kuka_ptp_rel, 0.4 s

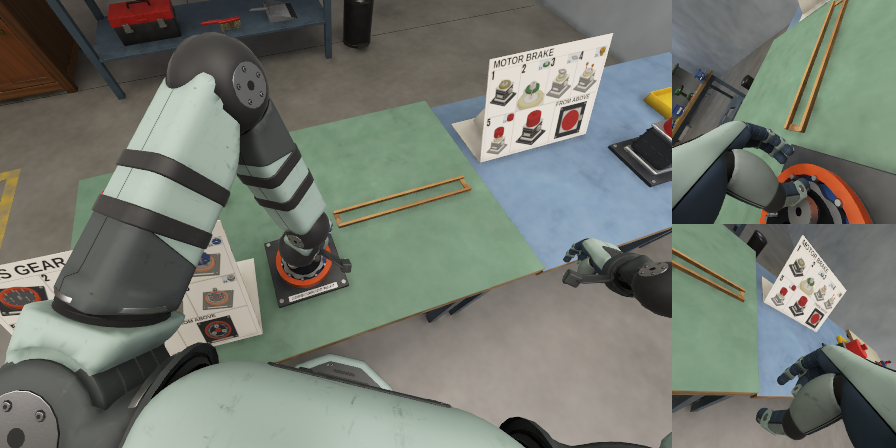R joints 148 31 -26 128 -10 24 -33, 421 -383 172, 1 0 -100, 98 -18 1, 20, tips 12 16 104, 13 62 105, 5 36 62, -8 34 55. L joints 115 -4 25 124 35 43 24, 421 108 75, 0 0 -100, -100 0 0, 30, tips 14 -21 103, 20 -64 105, 6 -64 106, -8 -34 55. Torso joints 801. Base. Head 12 60. Camera 121 12 717, 49 10 -87, 21 -98 0

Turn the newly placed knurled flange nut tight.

R: PTP_REL {A1 -0.10, A2 -0.18, A3 0.22, A4 0.00, A5 0.17, A6 0.05, A7 0.26}
R: GRIP(20.6)
L: PTP_REL {A1 -0.40, A2 0.56, A3 -1.13, A4 3.05, A5 0.39, A6 3.25, A7 1.29}
L: GRIP(38.3)
L: SET_thumb({thumb_x -0.9, thumb_y 4.7, thumb_z 0.7})
